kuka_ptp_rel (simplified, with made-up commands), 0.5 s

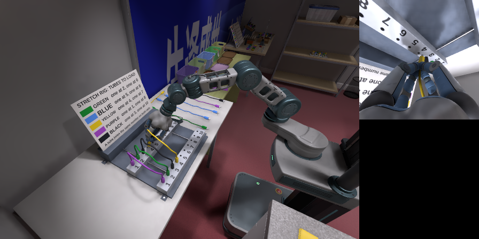R joints 25 -55 49 63 -7 39 -50, 738 272 921, 38 33 -87, 1 94 35, 3, tips 0 -8 160, 10 0 159, 0 14 159, -11 0 160. Torso joints 559. Base. Camera 384 711 1515, 31 -69 -66, -91 -42 1

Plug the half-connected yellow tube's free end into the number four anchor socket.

PTP_REL {A1 -0.80, A2 2.27, A3 2.13, A4 -1.64, A5 -0.87, A6 -0.42, A7 -0.78}
GRIP(0.0)
